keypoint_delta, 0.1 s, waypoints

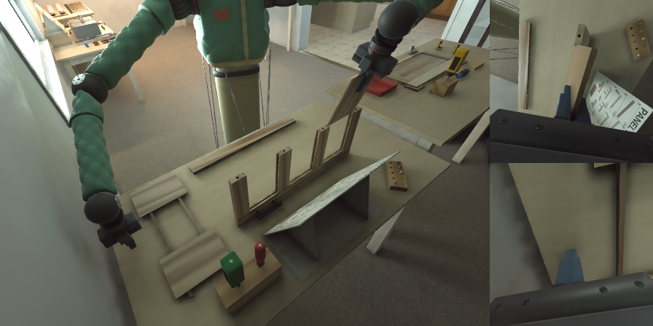R -431 738 401, 0 100 0, 80 0 60, 0. L 344 396 745, -16 97 20, 57 26 -78, 5. Base. Camera 782, -5 69 72, 100 7 0

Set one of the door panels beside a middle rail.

R500500500497500497504500503 L490501511509500493513505486 B500500499
